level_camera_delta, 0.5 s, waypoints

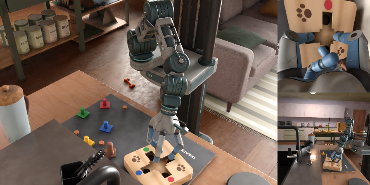R 76 856 792, -19 93 -32, -97 -12 23, 22, tips 0 -48 158, 48 0 158, 0 -7 143, 23 0 98. Camera 1712, 0 59 81, 100 0 0

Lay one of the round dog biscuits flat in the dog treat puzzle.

R500499502508508513501i500500500m500500500r500500500
